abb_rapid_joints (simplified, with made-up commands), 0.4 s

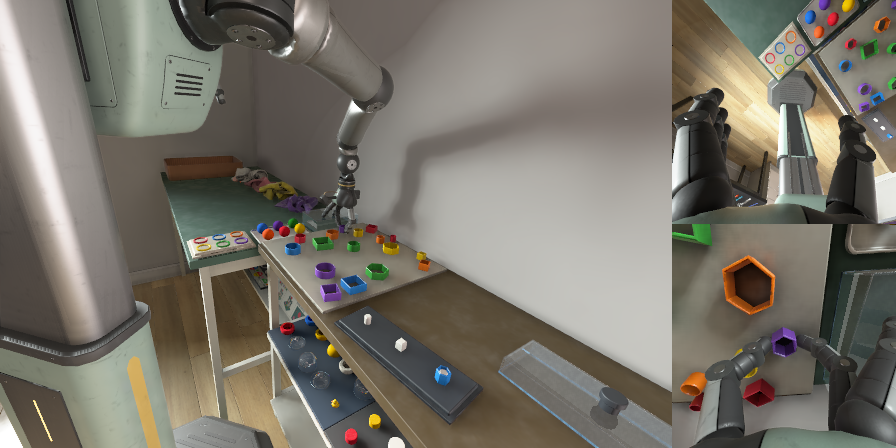R joints 75 26 -110 54 -59 4 75, 627 -261 28, 3 2 -100, 68 73 4, 26, tips 0 -23 145, 23 103 129, 0 21 147, -23 103 129. L joints 140 31 -111 127 -69 37 -85, 395 116 441, 0 0 -100, 0 -100 0, 126, tips 0 76 145, 23 -74 147, 0 -74 147, -23 -74 147. Torso joints 853. Camera -372 -467 435, 91 21 -36, 24 -97 4
T_ROB_R: MoveAbsJ [75.4,25.6,-110.2,54.4,-58.5,4.2,75.4], v10, fine, tool0;
T_ROB_R: g_MoveTo 25.7;
T_ROB_R: Set_thumb [0.0,-22.6,145.0];
T_ROB_R: Set_index [23.0,102.6,128.9];
T_ROB_R: Set_middle [0.0,20.9,146.6];
T_ROB_R: Set_ring [-23.0,102.5,129.1];
T_ROB_L: MoveAbsJ [139.8,30.8,-111.2,127.2,-68.6,37.0,-84.5], v10, fine, tool0;
T_ROB_L: g_MoveTo 126.1;
T_ROB_L: Set_thumb [0.0,75.7,144.9];
T_ROB_L: Set_index [23.0,-74.0,146.6];
T_ROB_L: Set_middle [0.0,-74.0,146.6];
T_ROB_L: Set_ring [-23.0,-74.0,146.6];
Set_torso [853.3];

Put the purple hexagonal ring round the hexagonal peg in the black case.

T_ROB_R: MoveAbsJ [75.6,25.7,-110.1,54.5,-58.8,4.2,75.4], v10, fine, tool0;
T_ROB_R: g_MoveTo 7.6;
T_ROB_R: Set_thumb [0.0,-13.6,142.0];
T_ROB_R: Set_index [23.0,95.2,135.2];
T_ROB_R: Set_middle [0.0,7.4,142.6];
T_ROB_R: Set_ring [-23.0,95.0,135.5];
